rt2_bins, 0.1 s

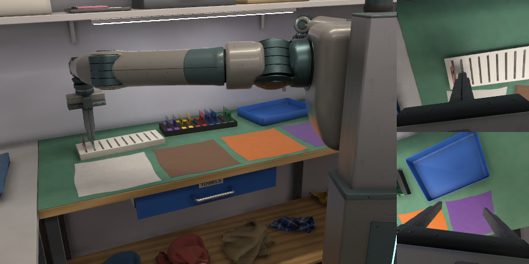R 669 28 160, 0 0 -100, 0 -100 0, 128. L 394 849 63, 0 0 -100, 45 -89 0, 0. Base. Camera -877 389 534, 94 5 -34, 4 -100 -4

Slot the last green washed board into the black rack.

0 128 128 128 128 128 128 0 128 128 135 128 128 128 255 128 128 128
